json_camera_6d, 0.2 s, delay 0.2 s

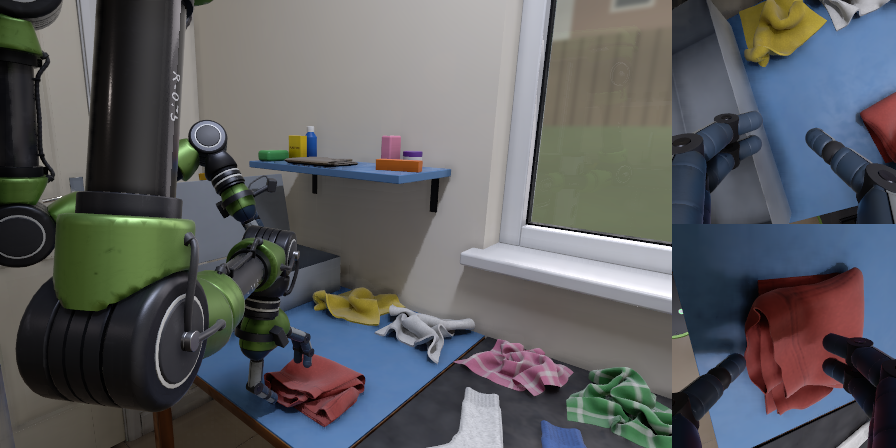R -85 264 728, 27 82 51, 56 -56 61, 65, tips 0 -42 146, 12 40 146, -12 40 147. L -155 44 895, 32 76 56, 37 44 -82, 36, tips 0 27 145, 12 -26 147, -12 -26 147. Base. Camera 467, 1 -98 -22
{"right": {"position": [-0.085, 0.264, 0.728], "rotation": [-0.785, -0.125, 0.606, 0.560, -0.563, 0.608], "gripper": 0.065, "thumb": [0.000, -0.042, 0.146], "index": [0.012, 0.040, 0.146], "middle": [-0.012, 0.040, 0.147]}, "left": {"position": [-0.155, 0.044, 0.895], "rotation": [0.871, -0.469, 0.145, 0.374, 0.442, -0.815], "gripper": 0.036, "thumb": [0.000, 0.027, 0.145], "index": [0.012, -0.026, 0.147], "middle": [-0.012, -0.026, 0.147]}, "base": [0.000, 0.000, 0.000]}

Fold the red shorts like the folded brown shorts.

{"right": {"position": [-0.079, 0.278, 0.740], "rotation": [-0.792, -0.123, 0.598, 0.565, -0.520, 0.641], "gripper": 0.066, "thumb": [0.000, -0.042, 0.146], "index": [0.012, 0.041, 0.146], "middle": [-0.012, 0.041, 0.147]}, "left": {"position": [-0.155, 0.044, 0.895], "rotation": [0.871, -0.470, 0.145, 0.374, 0.442, -0.815], "gripper": 0.036, "thumb": [0.000, 0.028, 0.145], "index": [0.012, -0.027, 0.147], "middle": [-0.012, -0.027, 0.147]}, "base": [0.000, 0.000, 0.000]}
